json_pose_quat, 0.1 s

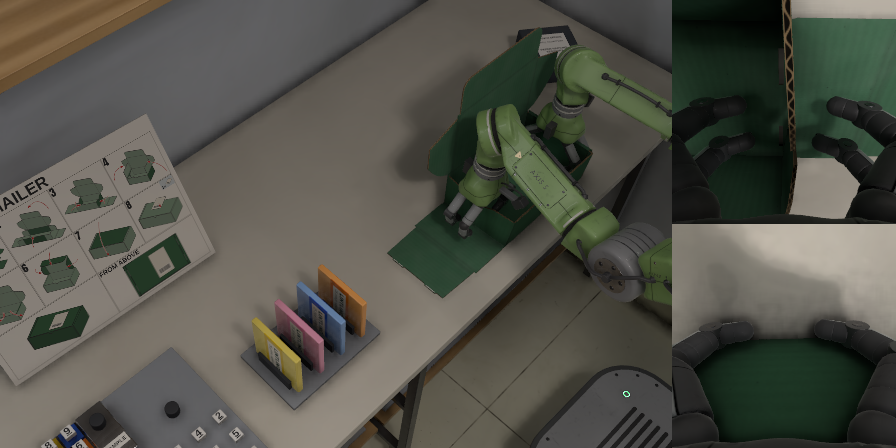R 528 -124 0, 0 0 -100, -100 -2 0, 48, tips 19 -32 131, 18 32 131, -18 33 130, -18 -31 130. L 524 125 24, 4 -1 -100, -1 100 -1, 65, tips 18 42 133, 18 -38 130, -18 -34 130, -18 34 130. Base. Camera 23 961 1237, 44 -41 -80, -68 -73 0
{"right": {"position": [0.528, -0.124, 0.000], "rotation": [0.000, -0.715, 0.699, 0.001], "gripper": 0.048, "thumb": [0.019, -0.032, 0.131], "index": [0.018, 0.032, 0.131], "middle": [-0.018, 0.033, 0.130], "ring": [-0.018, -0.031, 0.130]}, "left": {"position": [0.524, 0.125, 0.024], "rotation": [0.021, -0.007, 1.000, -0.004], "gripper": 0.065, "thumb": [0.018, 0.042, 0.133], "index": [0.018, -0.038, 0.130], "middle": [-0.018, -0.034, 0.130], "ring": [-0.018, 0.034, 0.130]}, "base": [0.000, 0.000, 0.000]}

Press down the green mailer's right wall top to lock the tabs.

{"right": {"position": [0.526, -0.124, -0.012], "rotation": [0.000, -0.714, 0.700, 0.002], "index": [0.018, 0.033, 0.131], "middle": [-0.018, 0.033, 0.131], "ring": [-0.018, -0.032, 0.131]}, "left": {"position": [0.524, 0.133, 0.067], "rotation": [0.005, -0.011, 1.000, -0.017], "gripper": 0.051, "thumb": [0.018, 0.034, 0.132], "index": [0.018, -0.032, 0.130], "middle": [-0.018, -0.032, 0.131], "ring": [-0.018, 0.032, 0.130]}}
